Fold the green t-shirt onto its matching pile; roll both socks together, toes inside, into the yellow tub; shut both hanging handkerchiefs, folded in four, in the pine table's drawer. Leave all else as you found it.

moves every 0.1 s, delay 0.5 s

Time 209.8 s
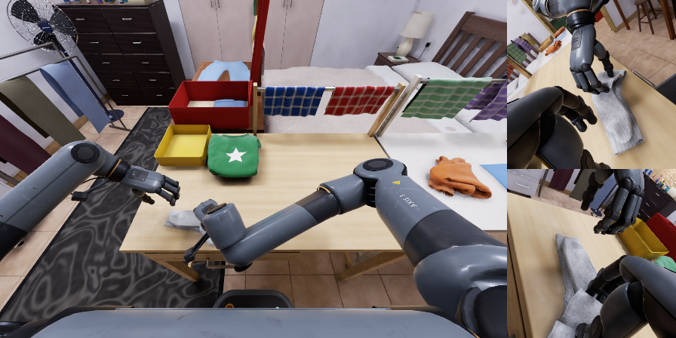C550 R467632310500600499438501578032t517522623i526571625m506571624r485571621e572576310 L428622326506600500400506499056t517490624i527418624m506417625r484417621e379578244 E500550

R496500504495500496500t501512498i499494499m500497500
R496501505497500497500t500503500i500496500m500496500r500498500
R497501504497500498500t500506499i500496500m500498500r500497500
R499502502502500501500t500497501i500500501m500499500r500499500
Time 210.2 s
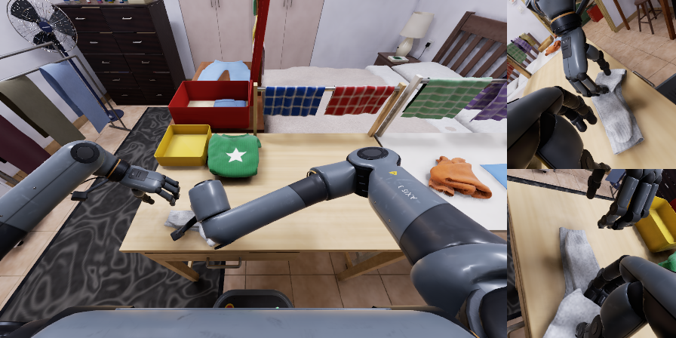C550 R466631311515597480440525576031t517523623i526571625m506571624r485571621e566571313 L428622326506600500400506499056t517490624i527418624m506417625r484417621e379578244 E500550

R500503499507500505500t500504499i500497499m500498499r500496500
R502503498510500508500t502516495i499490497m500494498r500496500
R502503498510500508500t500499501i500498500m500497501r500499500
R502503498509500508500t500501500i500499500m500500501r500498500
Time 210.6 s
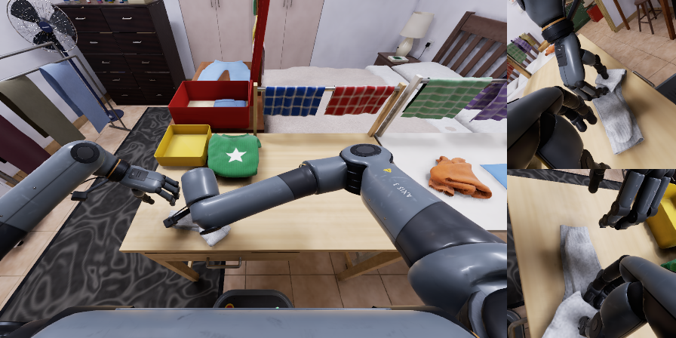C550 R465631312521594472442535573019t517531623i525566624m506567624r486566621e561570314 L428622326506600500400506499056t517490624i527418624m506417625r484417621e379578244 E500550

R501503498508500507500t501510497i499494498m500497499r500497500e510504497
R501503497t503525489i499485495m500492497
R501501498500500500500t503523489i499486495m500492497
R501500499498500498500t503521490i499486495m500494498r500498500
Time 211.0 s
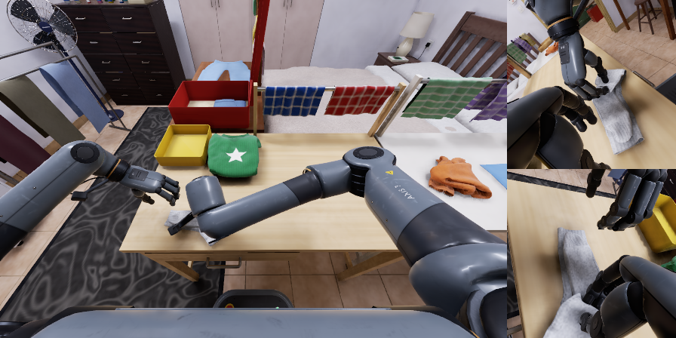C550 R465632312514597482439522576005t518539621i525559623m506563623r486562621e563571313 L428622326506600500400506499056t517490624i527418624m506417625r484417621e379578244 E500550

R501500499497500497500t503522489i499485494m500494498r500498500
R501500499496500497500t503523489i499484494r500497500
R501500499495500496500i499483493m500493497
R501500499495500496500t504523488r500498500
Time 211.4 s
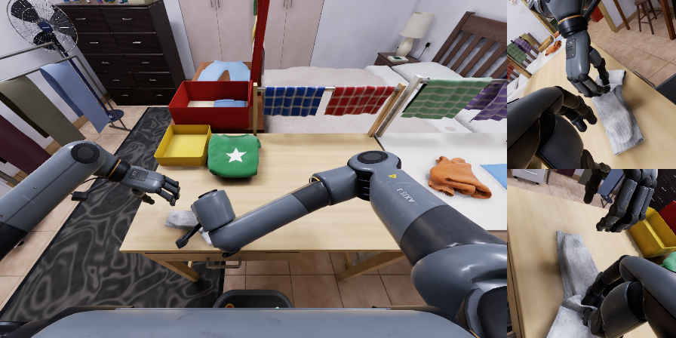C550 R465633312507599491438511578000t518543620i524558623m506559623r486559621e567573312 L428622326506600500400506499056t517490624i527418624m506417625r484417621e379578244 E500550

R501499499495500496500t504524488i499482493m500492497r500498500
hold
hold
R500500500t504525487i498481492m500492497r500499500
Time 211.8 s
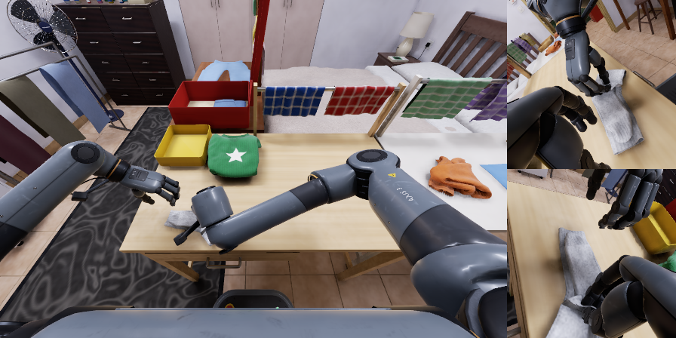C550 R466633311511598486439518577000t517544620i524558624m506559623r487556621e566572312 L428622326506600500400506499056t517490624i527418624m506417625r484417621e379578244 E500550

Rm500491497
R500497500501500501500r500499500
R500494499502500502500r500499500
R501490498503500502500t504526486
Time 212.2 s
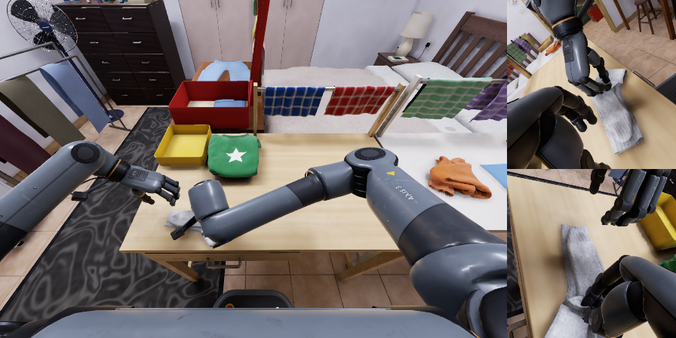C550 R466633311515597480440525576000t517543621i524557624m506558623r487554621e565571313 L428622326506600500400506499056t517490624i527418624m506417625r484417621e379578244 E500550

R502486498503500502500i498481492m500491496r500499500
R502484498503500502500
R502484497502500502500e505492502
R503486496502500502500t504527486
R504488497503500502500i498481491
R505490495503500502500
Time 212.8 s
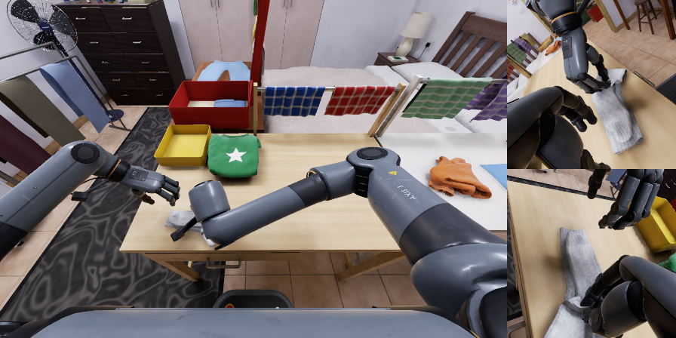C550 R466631310513598483439521576000t517543621i524557624m506558624r487553621e566571313 L428622326506600500400506499056t517490624i527418624m506417625r484417621e379578244 E500550

R506493492503500503500i498480491
R508495489503500503500
R510495487503500503500r500499500
R510496487504500503500
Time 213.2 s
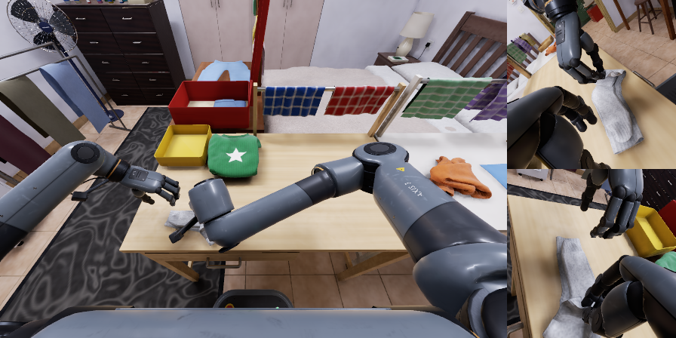C550 R467624309510599487438516577000t517543621i524557624m506557624r487552621e568568314 L428622326506600500400506499056t517490624i527418624m506417625r484417621e379578244 E500550

R510496488504500502500
R508497490503500502500
R505499494503500502500
R503500497
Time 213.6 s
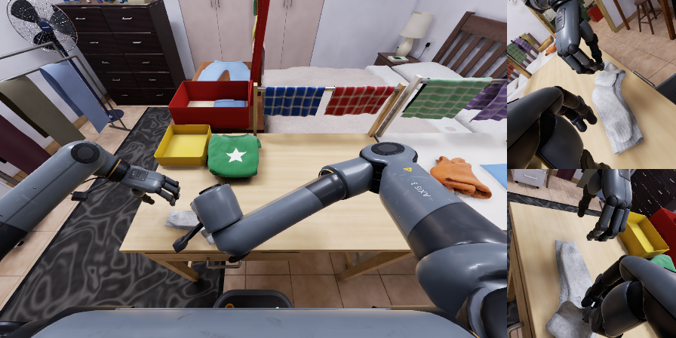C550 R470620306505600492438510578000t517543621i524557625m506558624r487552621e572568313 L428622326506600500400506499056t517490624i527418624m506417625r484417621e379578244 E500550

hold
R500500499500500500500
hold
hold
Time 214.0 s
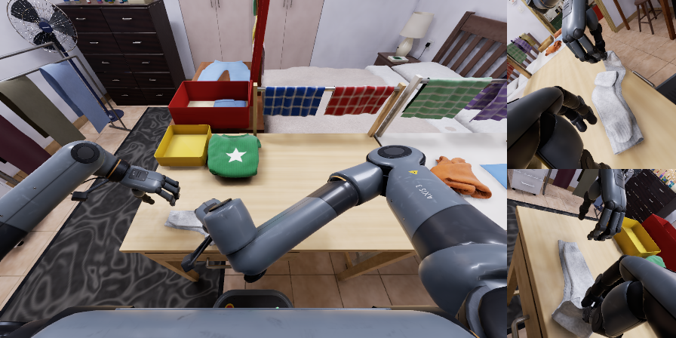C550 R474619301501600497438503578000t517544621i524557625m506558624r487551621e576569312 L428622326506600500400506499056t517490624i527418624m506417625r484417621e379578244 E500550

hold
Re499495502
Re498488504
Re497482506
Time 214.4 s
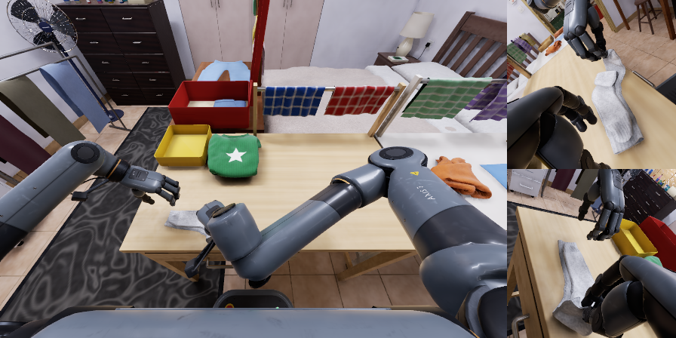C550 R475619300500600499438501578000t517544621i524557625m506558624r487551621e577569311 L428622326506600500400506499056t517490624i527418624m506417625r484417621e379578244 E500550

R500500501e497480506
R501501500501500501500e498484504
R503502496501500502500
R506505493502500502500
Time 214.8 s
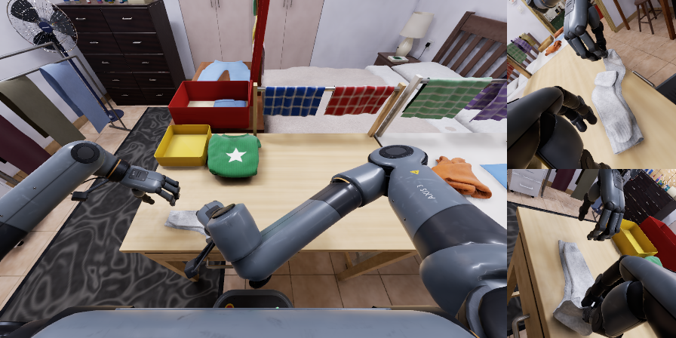C550 R474619300500600499438501578000t517544621i524557625m506558624r487551621e576569312 L428622326506600500400506499056t517490624i527418624m506417625r484417621e379578244 E500550

R509509490502500502500
R509511488502500502500
R509512487502500502500
R508512489503500501500m500490496e502506498
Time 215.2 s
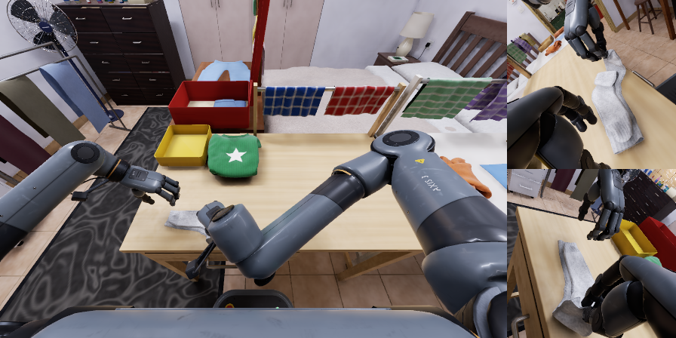C550 R475619300499600500437499578000t517544621i524557625m506558624r487551621e575561314 L428622326506600500400506499056t517490624i527418624m506417625r484417621e379578244 E500550

R506511493502500501500e499500500
R503510497498500499500e499498501
R501509500493500494500e494496502
R499508501490500491500e492493504
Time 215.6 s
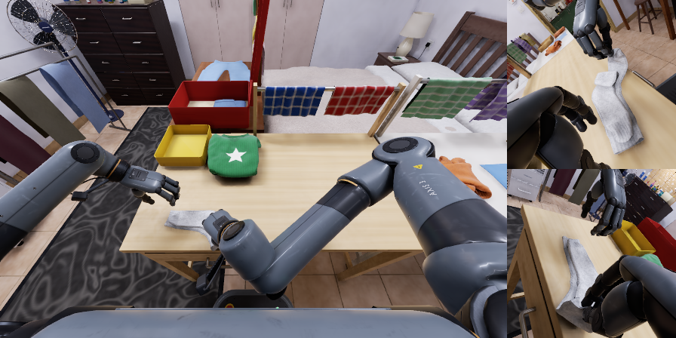C550 R478623295496600503438495578000t517544621i524557625m506558624r487551621e578564312 L428622326506600500400506499056t517490624i527418624m506417625r484417621e379578244 E500550

R498507502488500491500t505527486
R498505503489500491500
R497504504490500491500
R495504506490500492500
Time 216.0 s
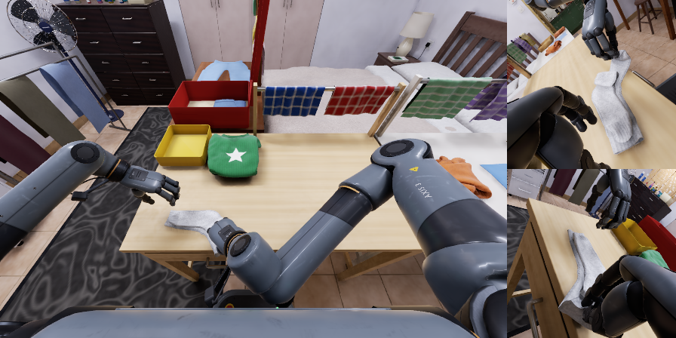C550 R480628293497600502438496578000t517544621i524557625m506557624r487551621e578565312 L428622326506600500400506499056t517490624i527418624m506417625r484417621e379578244 E500550

R493504508490500492500
R493503509490500492500
R492502509490500493500
R493502508491500493500e484495503
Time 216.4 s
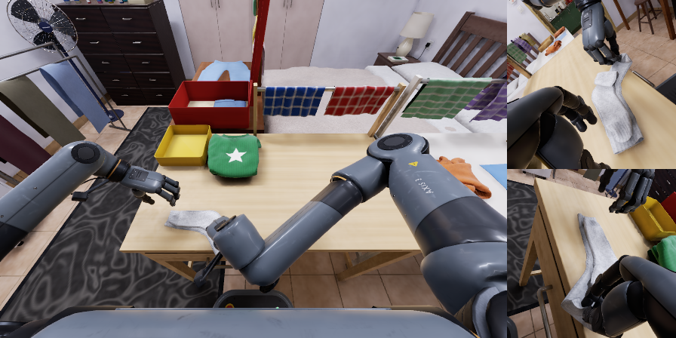C550 R480631293511598486439518577000t517544621i524557625m506557624r487551621e575563314 L428622326506600500400506499056t517490624i527418624m506417625r484417621e379578244 E500550

R495502506491500492500e485495503
R497500504497500497500t504524488i499482492m500491496e494496502
R499498502506500505500t502511496i499490497m500495498r500503500e507498500
R501498500512500510500t501497501i500498500m500499500r500506500
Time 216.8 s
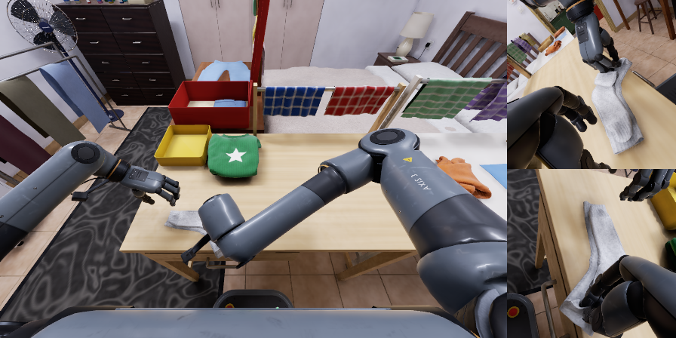C550 R478633296523593471442537573000t517544621i524557625m506557624r487551621e569561315 L428622326506600500400506499056t517490624i527418624m506417625r484417621e379578244 E500550

R501499499514500511500t500494502i500499500
R501499499514500511500t500492502i500502500m500501500r500505500
R500499499513500511500i500501500m500500499r500501500 L499500500
R500500499513500511500t500495500i500503500m500503500r500502500
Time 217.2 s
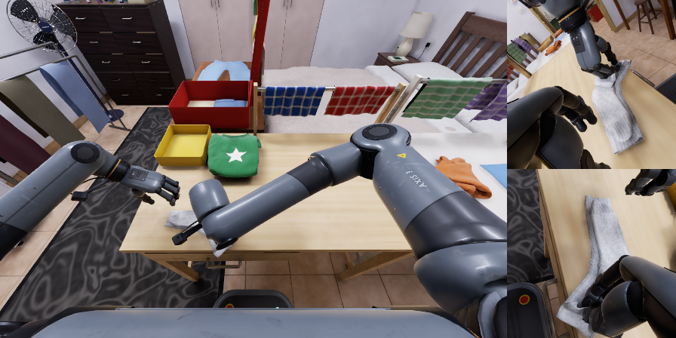C550 R476632298528589464445546569000t517543622i524557625m506557624r487551621e564559316 L428622326506600500400506499056t517490624i527418624m506417625r484417621e379578244 E500550

R500500499514500511500t500501500i500500499m500500501r500500501
R500499499514500511500t500499500i500503500m500503501r500503500
R500499499513500511500t500501500i500501500m500501500r500501500
R501500500513500511500t500497500i500503501m500503500r500503500
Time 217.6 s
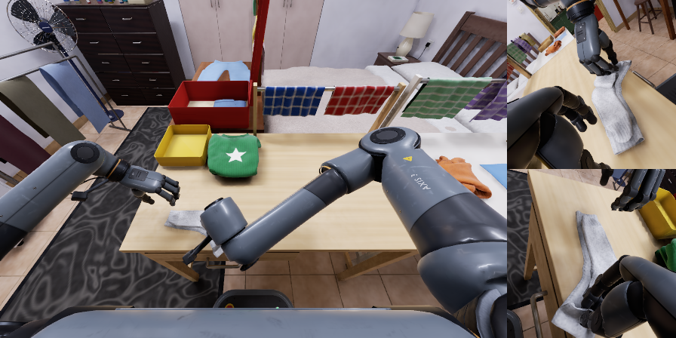C550 R475632299513598483439521576004t517536624i524557625m506557625r486558621e569560315 L428622326506600500400506499056t517490624i527418624m506417625r484417621e379578244 E500550

R501500500513500511500t500500499i500500501m500499500r500499500
R500500500512500510500t500495500i500505500m500504500r500505500
R499500500510500508500t500498500i500502499m500501499r500502500e501508497
R498500501509500507500t500495500i500505499m500505499r500505500
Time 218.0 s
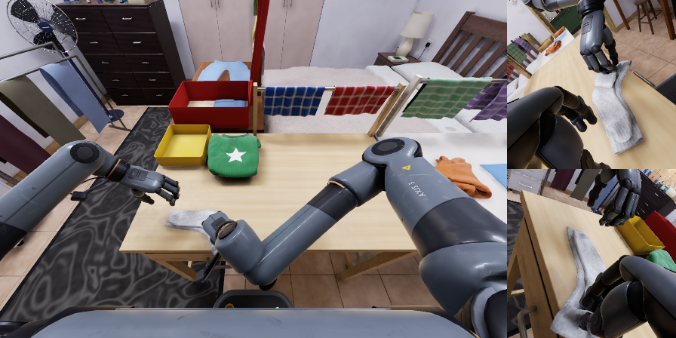C550 R475632299497600504438495578008t517534624i525559624m506559625r486559621e574565313 L428622326506600500400506499056t517490624i527418624m506417625r484417621e379578244 E500550

R498501502508500507500t500498500i500502500m500502500r500502500
R499501502508500506500t500495500i500505500m500505500r500505500
R499500501508500506500t500494500i501505500m500506500r499506500
R499500500506500505500m500505500
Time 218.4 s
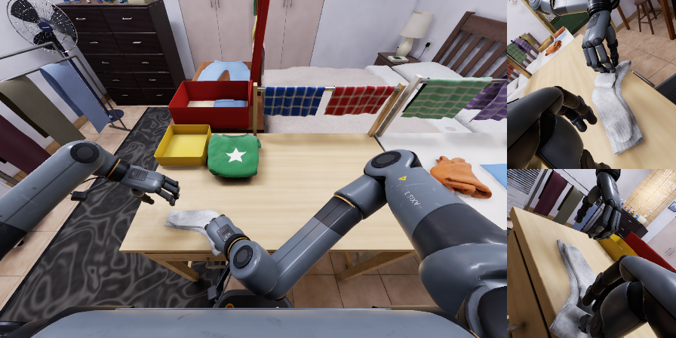C550 R475631300483596520440473576011t517533623i525561625m506561625r486561621e577571310 L428622326506600500400506499056t517490624i527418624m506417625r484417621e379578244 E500550

Rr500502500
hold
R500501500500500500500
hold
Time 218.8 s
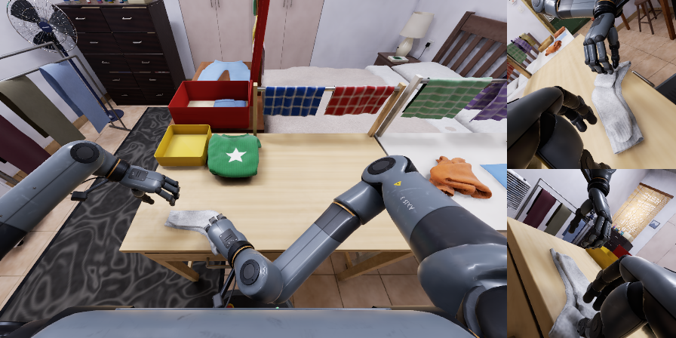C550 R474631301472590534444456570022t516527624i525567624m506566624r486567621e577575309 L428622326506600500400506499056t517490624i527418624m506417625r484417621e379578244 E500550

hold
R500499500499500499500t500501500r500499500
R500496500495500496500t501503500i500499500r500495500
R501493500491500493500t501508499i500497500m500498500e501487505
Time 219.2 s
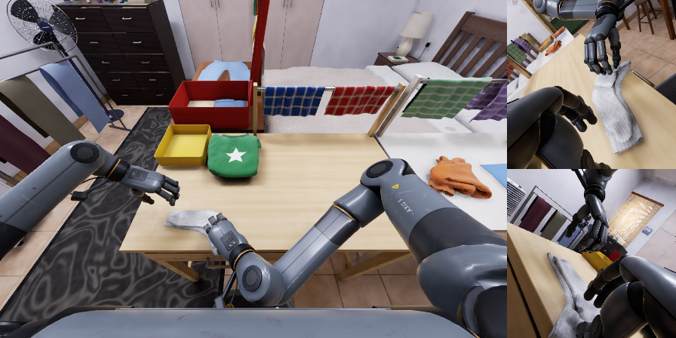C550 R473631301470588538446452569029t516524623i526570624m506570624r485570621e577576308 L428622326506600500400506499056t517490624i527418624m506417625r484417621e379578244 E500550

R501492498489500491500t500501500i500500501m500500501r500498500e499485506
R503493496490500491500t500498500i500500501m500499500r500502500e499487505
R507495491493500494500i500501500r500503500
R509498488496500497500
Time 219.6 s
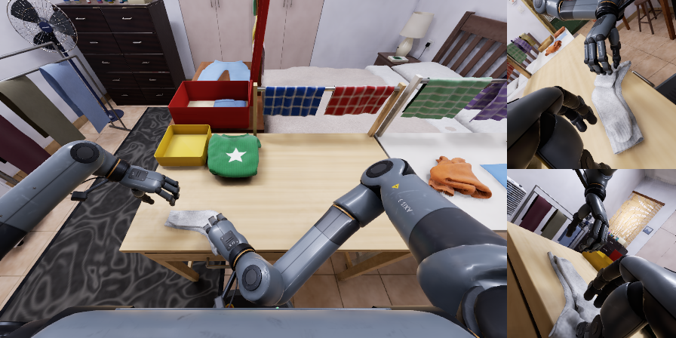C550 R474631301471589536445454569029t516524623i526570624m506570624r485569621e577576308 L428622326506600500400506499056t517490624i527418624m506417625r484417621e379578244 E500550

R506500492e497492503
Re491483508
R500500500t500499500m500501500r500501500e488480509
R503501497499500499500i500501500e492485506
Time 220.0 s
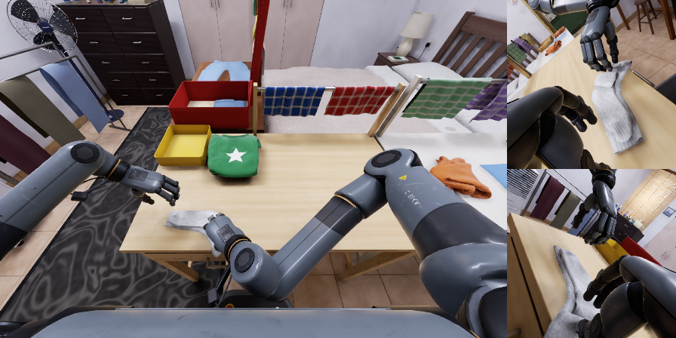C550 R475628299482596522440471575026t517526623i525569625m506569625r486567621e577571310 L428622326506600500400506499056t517490624i527418624m506417625r484417621e379578244 E500550

R507502492498500498500
R508504491t500498500i500501500m500501500r500501500
R505506493500500500500t500499500e497500501
R503509497502500501500t500498500i500502500m500502500r500502500e494500501
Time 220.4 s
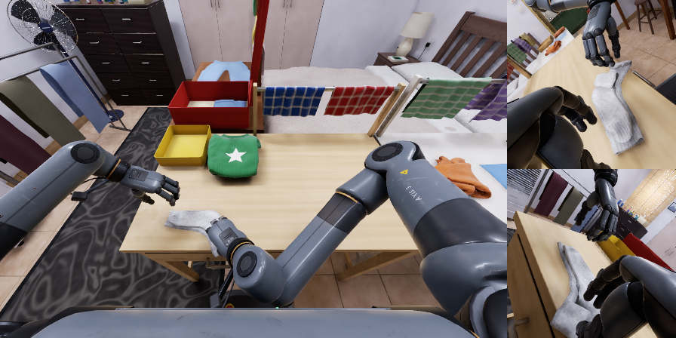C550 R477629296483597520440474576027t517525623i526569625m506569624r485569621e576567312 L428622326506600500400506499056t517490624i527418624m506417625r484417621e379578244 E500550

R501511499i500501500m500501500r500501500e497504500
R501512498502500502500t500498500i500502500m500502500r500502500e498509498
R502512497e498509498
R501508498501500501500e506515494
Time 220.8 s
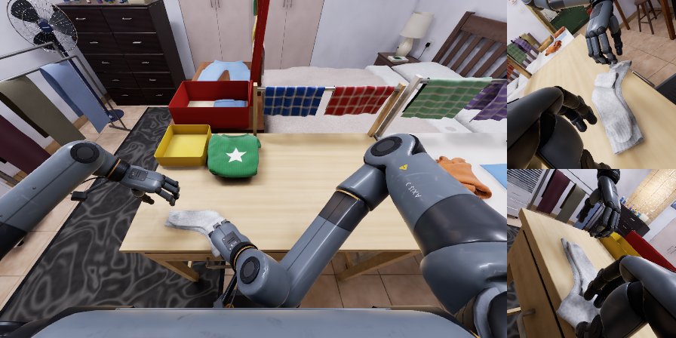C550 R479630293485597518440476576030t517524623i526570625m506570624r485570621e575564313 L428622326506600500400506499056t517490624i527418624m506417625r484417621e379578244 E500550

Re516525487
R500501499e523532481
Re524534477
R500500499e522533475
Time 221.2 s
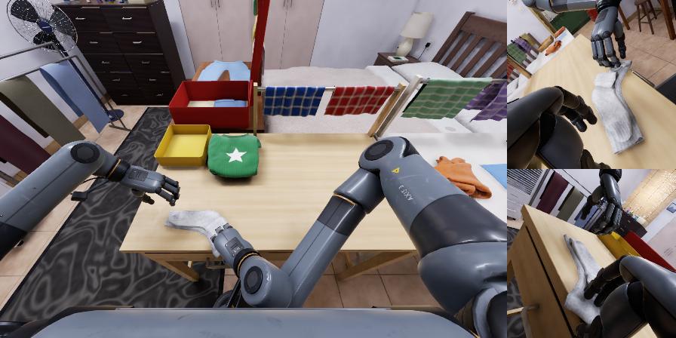C550 R480635292482596521440472575033t517522623i526572625m506572624r485572621e573565313 L428622326506600500400506499056t517490624i527418624m506417625r484417621e379578244 E500550

Re520531473
Re518530471
R499501499e516530468
Re513528467
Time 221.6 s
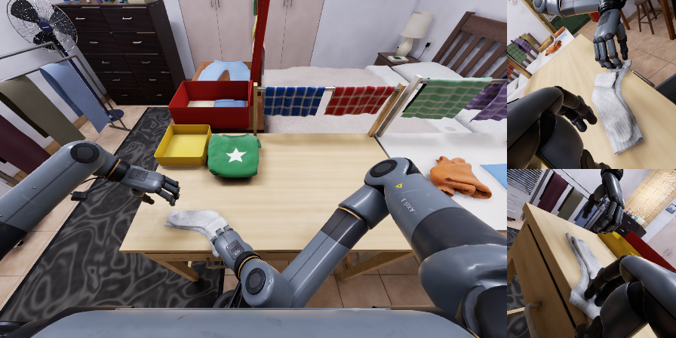C550 R480636292482596522440472575034t517522623i526573625m506573624r485572621e579575308 L428622326506600500400506499056t517490624i527418624m506417625r484417621e379578244 E500550

R500500499500500501500e511525466
Re510524464
R499500500e507524462
R499501500t500499500i500501500m500501500r500501500e504518468
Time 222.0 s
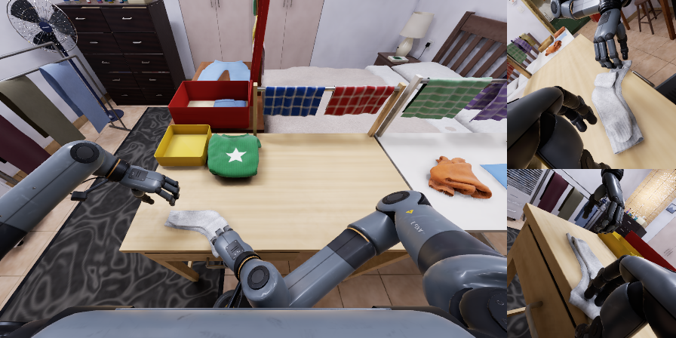C550 R480636292482596522440472575034t517522623i526573625m506573624r485573621e588589296 L428622326506600500400506499056t517490624i527418624m506417625r484417621e379578244 E500550

R500503499501500501500e503509482
R500504499e503505487
R500502499501500501500e502510479
Re501514470
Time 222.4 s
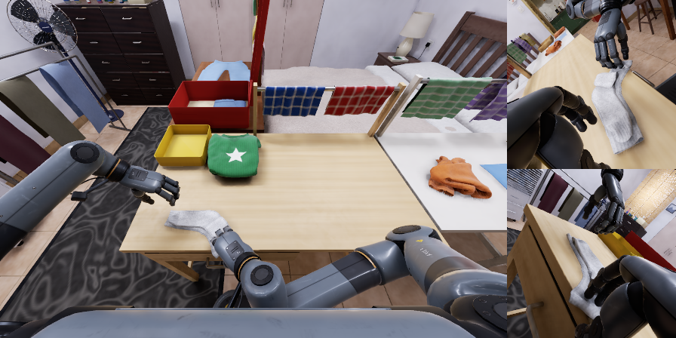C550 R480636292482596522441471575034t517522623i526573625m506573624r485573621e592601281 L428622326506600500400506499056t517490624i527418624m506417625r484417621e379578244 E500550

R499501499e499514466
Re497513465
R499500500e495512464
Ri500499499m500499500e495509466
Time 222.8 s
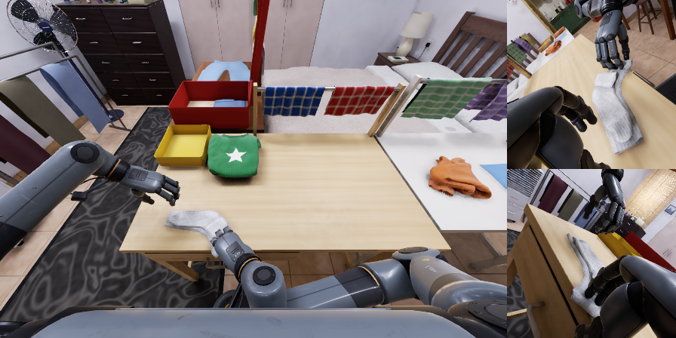C550 R480637292481595523441470575036t517521623i526574625m506574624r485573621e594606271 L428622326506600500400506499056t517490624i527418624m506417625r484417621e379578244 E500550

R501501498502500502500
R503502496504500504500i500499500
R504502496505500504500e509498484
R503502496505500504500e507498480
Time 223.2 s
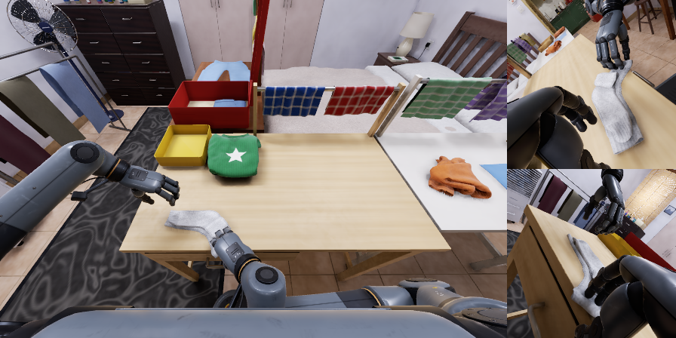C550 R480637292481595524441469575036t517521623i526574625m506574624r485573621e593612257 L428622326506600500400506499056t517490624i527418624m506417625r484417621e379578244 E500550

R503502496505500505500
R503502496505500504500
hold
hold
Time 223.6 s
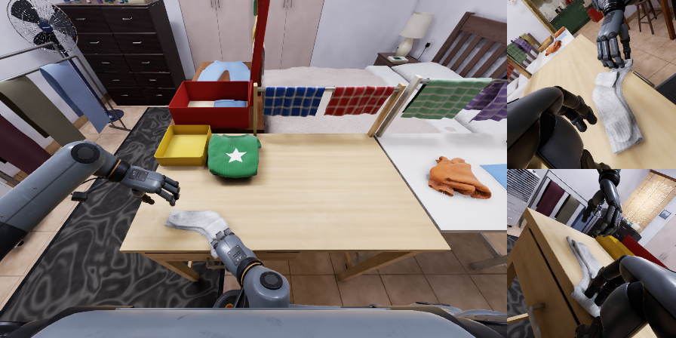C550 R481638291478594527442465573036t517521623i526573624m506573624r485573621e594613247 L428622326506600500400506499056t517490624i527418624m506417625r484417621e379578244 E500550

hold
R499500501502500502500i500499500m500499500r500498500
R499500501503500503500t500503500r501494500
R499500502504500503500t501513498i499493499m500496499
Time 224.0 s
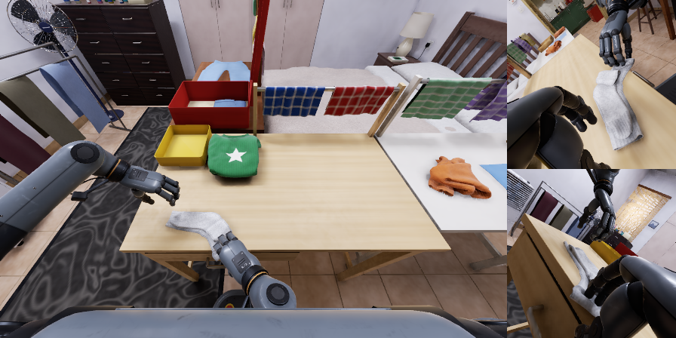C550 R482638290473590534444456570036t517521623i526573625m506573624r485573621e597612240 L428622326506600500400506499056t517490624i527418624m506417625r484417621e379578244 E500550

R499500502505500504500t500504500i500496500m500496500
R499500502505501504500t500502500i500496500m500496500r500497500
R498500502505501504500t500500501i500497500m500496500r500496500
R498500501506500505500i500496500m500496500
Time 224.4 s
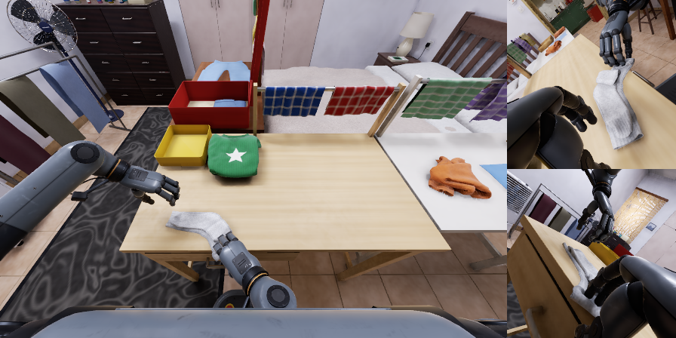C550 R482638290471589536445454570035t517521623i526572625m506572624r485572621e598612240 L428622326506600500400506499056t517490624i527418624m506417625r484417621e379578244 E500550

R499500501506500505500t500502500i500496500m500496500r500497500
R499500502501500502500t500503500m500496500
R499499502496500497500t500507498i500497499m500499499r500496500
R499497501494500495500t501517495i499492497m500496498
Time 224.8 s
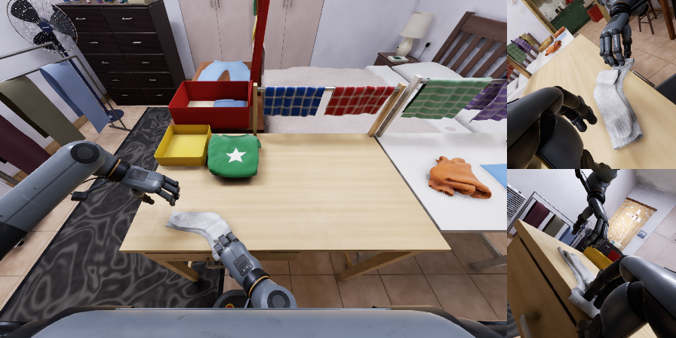C550 R481638291467584542448446566024t517527623i525567624m506568624r486567621e598611238 L428622326506600500400506499056t517490624i527418624m506417625r484417621e379578244 E500550

R499497500493499494500t500501501i500498501m500497501r500498500
R499498501493499494500t500499501i500501501m500501501r500498500
R499498501492500494500t501510497i500494498m500497499r500497500
R498497501491500493500t503526488i499484493m500492496r500496500
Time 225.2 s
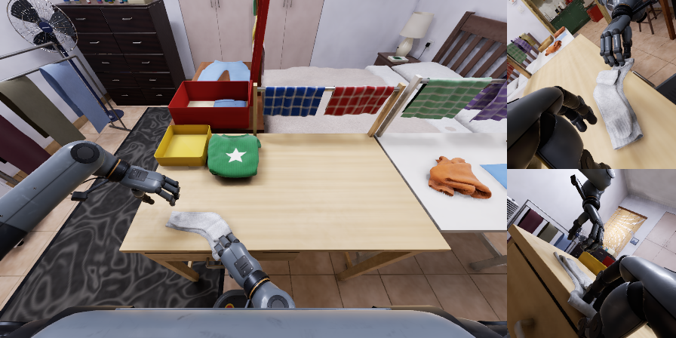C550 R481638292463581546450441564016t517530623i525563624m506563624r486563621e599611238 L428622326506600500400506499056t517490624i527418624m506417625r484417621e379578244 E500550

R498497501492500493500t503524489i499485494
R499499500495500495500t503518491i499487495m500495498e496501522
Rt503517493i499488496m500496499e504495535
Rt502514494i499489496r500499500e507491539
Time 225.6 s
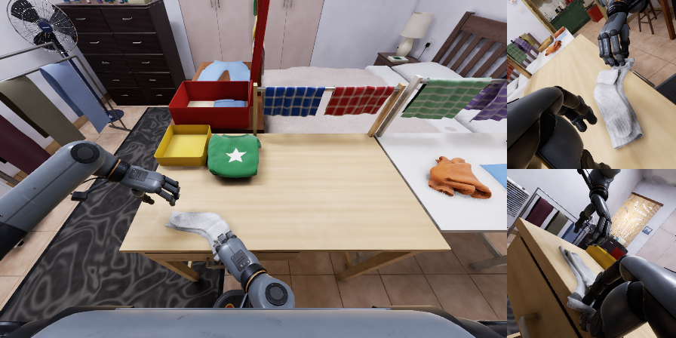C550 R481637292470588537445453569008t517536622i525560624m506561624r486559621e596612239 L428622326506600500400506499056t517490624i527418624m506417625r484417621e379578244 E500550

R501500501t502512496i499490497m500496500r500498500e505489538
R501500501t501508497i499492498m500497500e504487538
Rt501505499i499494499m500498500e502486537
Rt501503500i500495499r500498500e499485537
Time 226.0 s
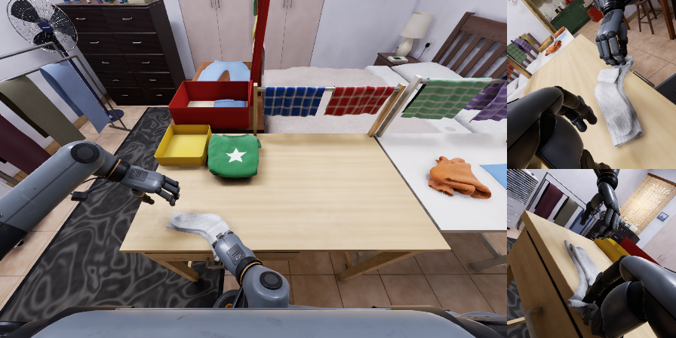C550 R480636292477593528442464573000t517543620i525558623m506558622r487556621e593614245 L428622326506600500400506499056t517490624i527418624m506417625r484417621e379578244 E500550

R500500501499500499500t501502500i500496499m500499500e497486533
R500500502495500495500t501500500i500498499m500500501r500501500e493492523
R499499501492500493500t500496501i500501500m500501501r500504500e491496516
Rt500495501m500502500r499506500e493492519
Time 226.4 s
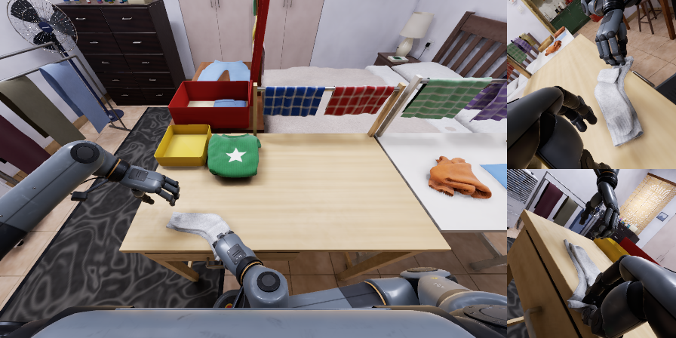C550 R480636292477593528442464573000t517542621i524558624m506557624r487554621e595609262 L428622326506600500400506499056t517490624i527418624m506417625r484417621e379578244 E500550

R500500500t500495501i500501500m500502500e495486525
R501500501e495483526
Ri500501501e494481525
R500500501498500498500t500502500i500501500r500497500e493483523
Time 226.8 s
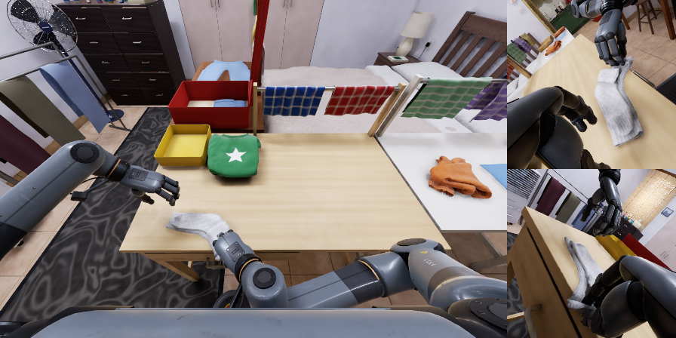C550 R480636292481595523441470575001t517540622i524557624m506557624r487554621e594604275 L428622326506600500400506499056t517490624i527418624m506417625r484417621e379578244 E500550

R499499502493500495500t500507498i500497499m500499500r500495500e491489517
R498499502492500493500t501511497i500495498m500498499
R499499501495500495500m500498499e492490514
Re494484517
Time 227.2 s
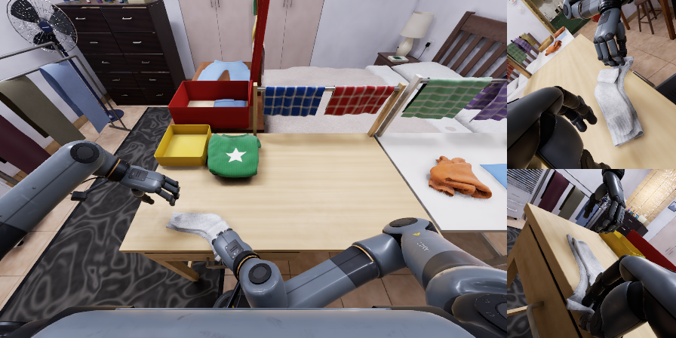C550 R480636292483596521440473576007t517535623i525558624m506559624r486559621e591599285 L428622326506600500400506499056t517490624i527418624m506417625r484417621e379578244 E500550

Ri500496499e495483516
R500500501496500497500m500498500r500499500
R499499502491500493500t501507498i500495499e492491511
R498499503489500491500t501514495i499491497m500496499
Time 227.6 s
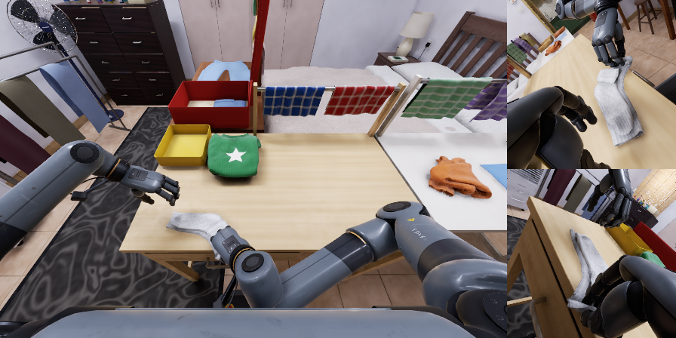C550 R480636292490599513439483577001t517540622i524557624m506558624r487555621e588594292 L428622326506600500400506499056t517490624i527418624m506417625r484417621e379578244 E500550

R498499503490500492500t502517493i499489496m500495498
R498499503491500493500t504527486i499483492m500492496r500499500
R498499503492500493500t504528485i499482492m500492496
R498499501495500495500t504528485
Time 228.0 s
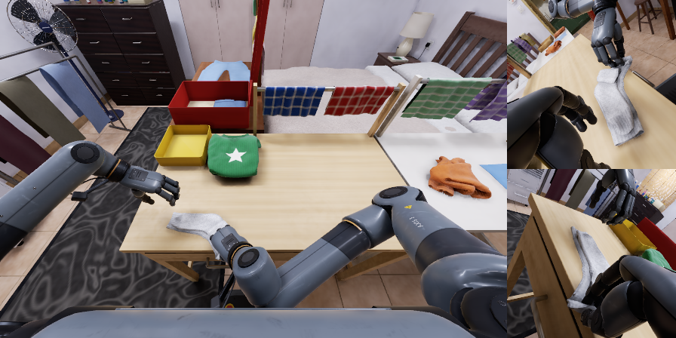C550 R480636292492599510439487578000t517540622i524557624m506557624r487554621e585588299 L428622326506600500400506499056t517490624i527418624m506417625r484417621e379578244 E500550

hold
R500500500t504528485m500492497
Ri498481492r500499500
R500498501498500499500
